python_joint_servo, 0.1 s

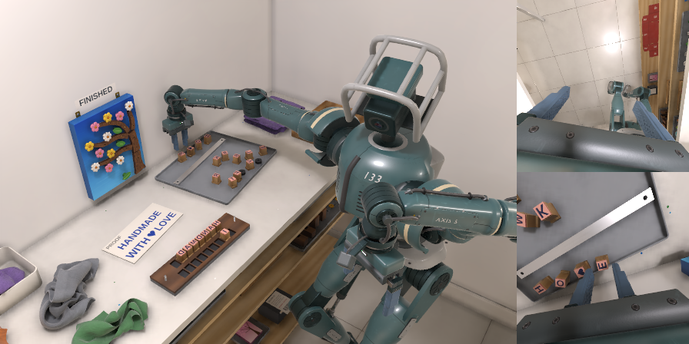R joints 88 76 -92 34 -86 87 -149, 356 -739 881, 0 0 -100, 96 29 0, 33. L joints -10 129 32 98 131 -101 26, 369 348 1164, 0 0 -100, 0 -100 0, 110. Torso joints 331. Base. Camera 866 832 1927, -38 -71 -59, -88 48 -1
right.servo_j([1.538, 1.321, -1.613, 0.589, -1.509, 1.524, -2.599])
right.gripper.move(0.033)
left.servo_j([-0.167, 2.247, 0.564, 1.703, 2.292, -1.758, 0.459])
left.gripper.move(0.110)
torso.move(0.331)
base.move(0.000, 0.000, 0.000)

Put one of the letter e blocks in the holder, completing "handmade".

right.servo_j([1.501, 1.304, -1.614, 0.553, -1.487, 1.492, -2.624])
left.servo_j([-0.168, 2.248, 0.564, 1.702, 2.292, -1.758, 0.459])
